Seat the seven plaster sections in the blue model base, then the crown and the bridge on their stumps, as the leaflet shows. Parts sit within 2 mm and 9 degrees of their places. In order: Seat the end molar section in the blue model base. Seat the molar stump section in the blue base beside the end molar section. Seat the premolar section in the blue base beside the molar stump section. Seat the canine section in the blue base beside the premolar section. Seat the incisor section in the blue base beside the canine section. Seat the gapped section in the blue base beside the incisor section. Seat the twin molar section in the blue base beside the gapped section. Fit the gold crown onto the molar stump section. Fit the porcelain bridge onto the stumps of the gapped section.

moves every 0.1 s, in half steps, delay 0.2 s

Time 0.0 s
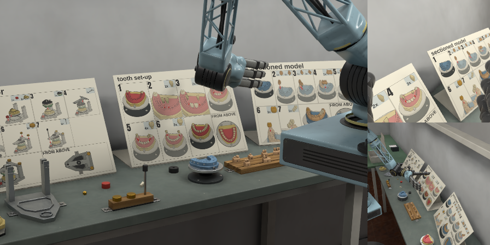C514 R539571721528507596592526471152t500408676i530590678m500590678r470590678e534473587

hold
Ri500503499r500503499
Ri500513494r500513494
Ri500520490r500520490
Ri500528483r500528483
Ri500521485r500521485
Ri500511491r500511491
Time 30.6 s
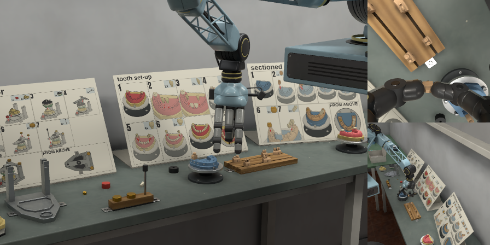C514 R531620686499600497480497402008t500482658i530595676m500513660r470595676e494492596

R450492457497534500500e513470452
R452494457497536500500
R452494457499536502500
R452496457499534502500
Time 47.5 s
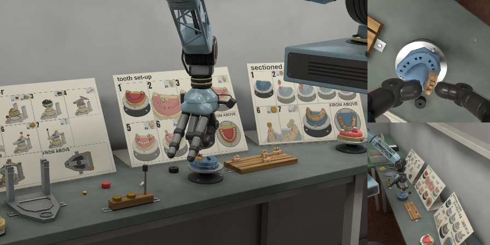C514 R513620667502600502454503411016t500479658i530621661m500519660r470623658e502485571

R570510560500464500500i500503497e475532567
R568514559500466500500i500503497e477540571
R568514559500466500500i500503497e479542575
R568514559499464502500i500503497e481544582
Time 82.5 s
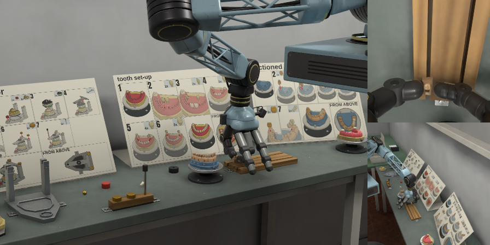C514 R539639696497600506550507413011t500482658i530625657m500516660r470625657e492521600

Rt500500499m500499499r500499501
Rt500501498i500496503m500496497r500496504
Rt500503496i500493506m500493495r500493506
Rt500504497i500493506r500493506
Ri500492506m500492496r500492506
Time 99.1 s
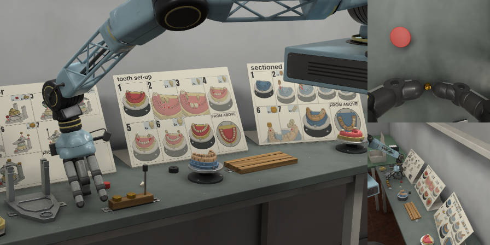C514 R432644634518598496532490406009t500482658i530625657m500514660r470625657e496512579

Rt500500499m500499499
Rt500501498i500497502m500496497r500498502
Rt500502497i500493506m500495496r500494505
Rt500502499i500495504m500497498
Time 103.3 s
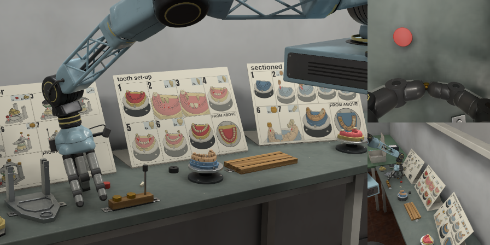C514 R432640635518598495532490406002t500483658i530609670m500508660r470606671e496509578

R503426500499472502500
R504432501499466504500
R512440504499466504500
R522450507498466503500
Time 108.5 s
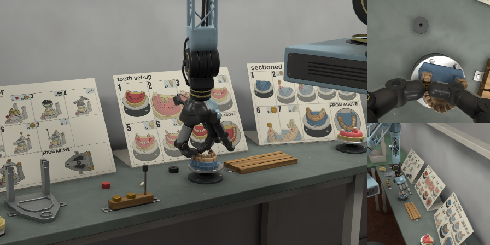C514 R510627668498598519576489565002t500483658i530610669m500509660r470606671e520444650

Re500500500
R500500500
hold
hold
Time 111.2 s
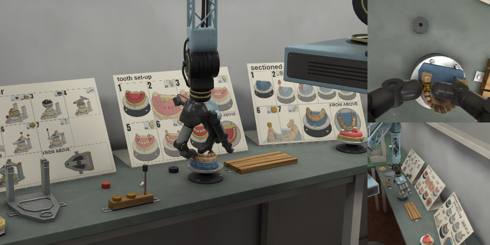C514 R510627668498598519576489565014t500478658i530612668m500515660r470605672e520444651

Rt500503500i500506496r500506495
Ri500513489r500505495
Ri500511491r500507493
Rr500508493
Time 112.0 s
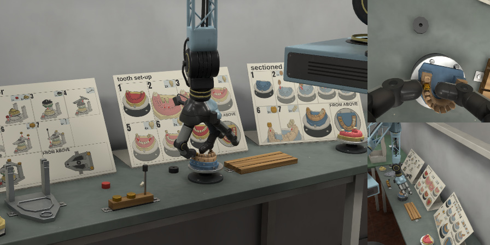C514 R510627668498598519576489565017t500479658i530624657m500519660r470624657e520444650

R503458502499502517500e562462570
R502456504499502520500e565464569
R495456496500502523500e566470568
R486456489499502527500e566478571
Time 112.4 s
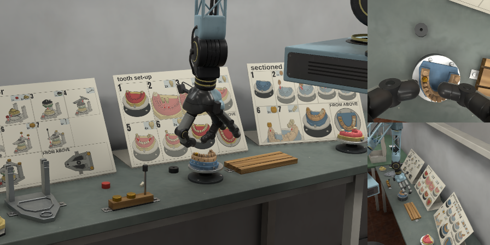C514 R510617668488597519577497564023t500476658i530625657m500522660r470625657e531435659

R475466483496502530500e556492570
R457484474495502532500e539524582
R445504464496502530500e522556597
R443514465498502532500
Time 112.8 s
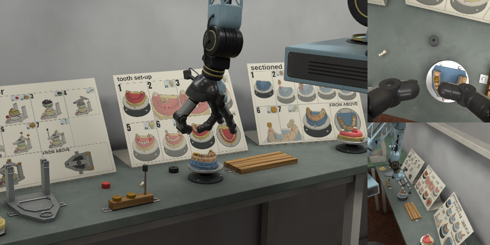C514 R506610665471594519577511562023t500476658i530625657m500522660r470625657e541431669

R452518470498502532500
R463518473496502527500
R467518477496502525500e498574560
R471518482495502522500e515590578
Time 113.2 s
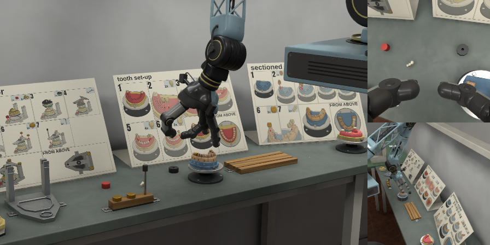C514 R493613657451585518574529561023t500476658i530625657m500522660r470625657e542448688

R477516484498500519500e534602599
R482512488499500514500e547608599
R483512489498500512500e560616599
R485510490497502510500r500497503e551598577
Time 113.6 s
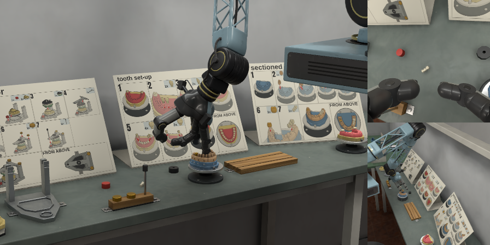C514 R488616654441579518570539560023t500476658i530625657m500522660r470629652e547466705

Rr500492508e529562544
Rr500490510
Rr500488512
hold
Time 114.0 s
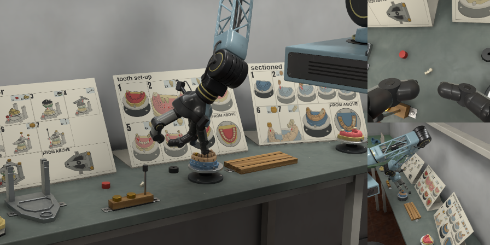C514 R486616653441578518570539560023t500475658i530625657m500522660r470634647e552474712

Rr500489511
R497504498r500488512
R497498500r500486513
R499492504r500485514
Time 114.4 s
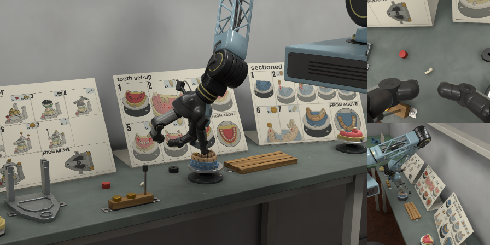C514 R487616653441578518570539560023t500475658i530625657m500522660r470633648e552474712

R501490506r500483515
R499488504502502501500r500483515
R498486503505504494500r500483514
R497484498510506487500r500485512
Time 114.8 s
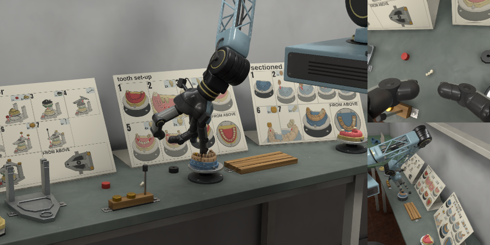C514 R487613655440578518570540560023t500475658i530625657m500522660r470625656e555471713

R497482495515508481500r500489508e449446436
R498482496517508478500r500498501
R498482496517508475500r500510492
R500488497512508482500r500512491
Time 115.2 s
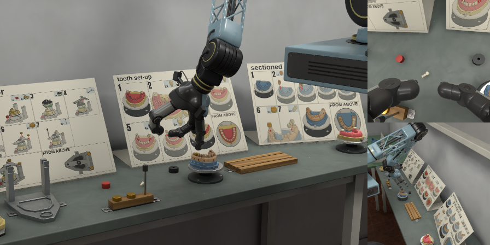C514 R486609655450582529576526560023t500476658i530625657m500522660r470611667e546460701

Rr500510493
R502500501r500505496
R502500501
hold
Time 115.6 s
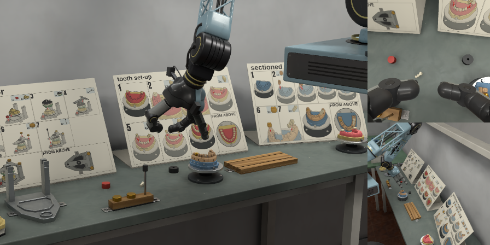C514 R486607655458584535580517558023t500476658i530625657m500522660r470624657e541454693

hold
R493510499491510498500
R484516498481520495500
R478520498477524494500
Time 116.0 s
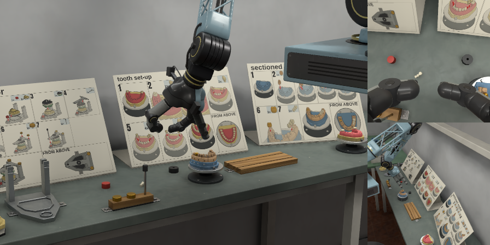C514 R486608655459585534582517555023t500476658i530625657m500522660r470624658e541455693

R480520497475526493500e508516516
R481520498476528491500e506518518
R481518498476528491500e504518514
R480522497479526491500e500520513
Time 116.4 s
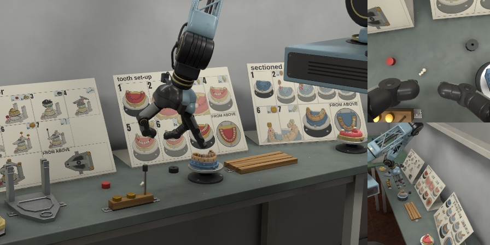C514 R482612654470592526592521534023t500476658i530625657m500522660r470624658e542458696

R478524498479528491500e496526512
R478526498480528489500e493530512
R480526497480528489500
R482526496482528488500
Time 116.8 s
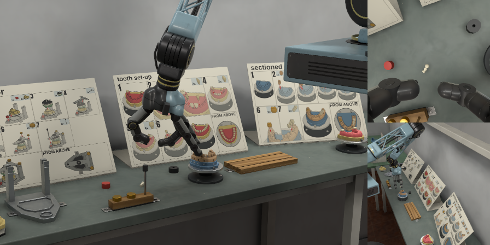C514 R478617653479596518597519513023t500476658i530625657m500522660r470624658e542462698

R484526498483530489500
R483526499484530488500
R486526499486528486500e495550519
R487528500487526487500
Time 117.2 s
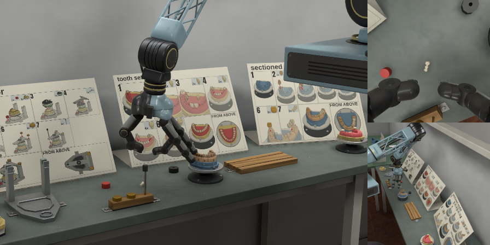C514 R474624652492599507599509486023t500476658i530625657m500522660r470624658e539471701

R490534500490522490500
R494540498494512495500
R497546498
R499546502
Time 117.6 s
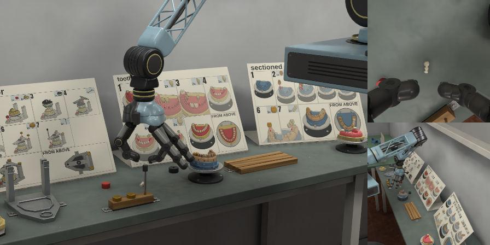C514 R472631652500600500596500471023t500476658i530625657m500522660r470624658e537481704

R500538500
R500522500
Re500508503
hold
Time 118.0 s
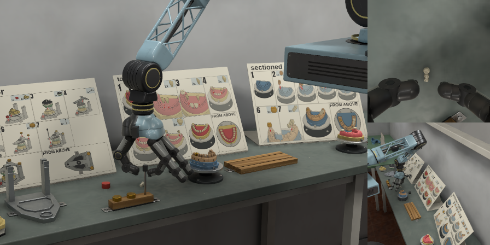C514 R472639652500600500596500471023t500476658i530625657m500522660r470624658e535486703

hold
R500510500
R500520500
R500526500
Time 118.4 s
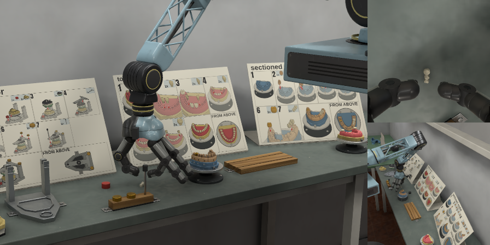C514 R472639652500600500596500471023t500476658i530625657m500522660r470624658e535487704

R500524500
R500518500500502500500
R499514502
R499514502
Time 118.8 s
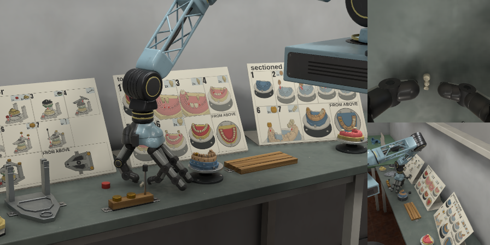C514 R472645652500600500596500471023t500476658i530625657m500522660r470624658e533491703

R500512500
R501506498e502510504
hold
hold
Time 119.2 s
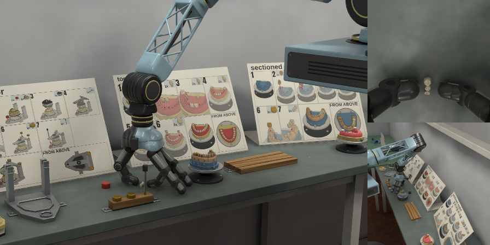C514 R471646652500600500595500470023t500476657i530625657m500522659r470624658e533493703

R503500500t500500501
R503496500
Rm500501501
hold
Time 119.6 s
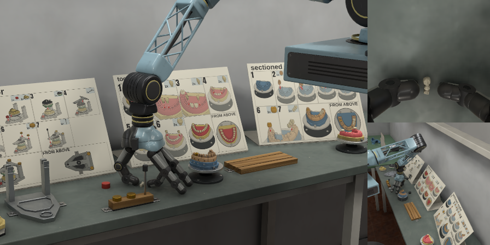C514 R472646652500600500595500470023t500476658i530625657m500522660r470624658e533493703

Rt500502500m500498500
Rt500505500m500495500
Rm500495500
Rt500504500m500495500
Rt500504500m500495500
Rm500495500
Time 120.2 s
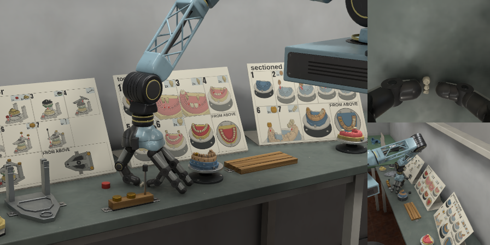C514 R472646652500600500596500470016t500479658i530625657m500519660r470624658e533493703

Rt500504500m500495500
Rt500504500m500495500
Rt500504500m500495500
Rt500505499m500498500
